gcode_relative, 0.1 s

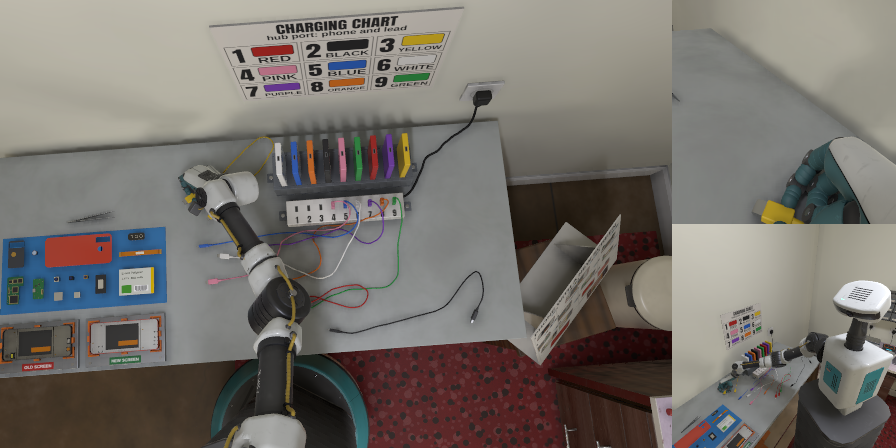R 482 -546 816, 23 43 -87, 91 -42 3, 4, tips 20 33 106, 19 60 107, 7 44 68, -9 40 61, -21 39 55. Base. Camera 15 -454 2091, 8 -15 -99, -90 -43 -1

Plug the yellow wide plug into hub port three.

G91 G1 X0.0 Y0.0 Z0.0 A0.0 B0.0 C0.0 S0.0
M100 (middle) 0.0 0.0 -2.4
M100 (ring) -0.9 -0.1 -2.3
M100 (little) -0.3 1.1 -1.6
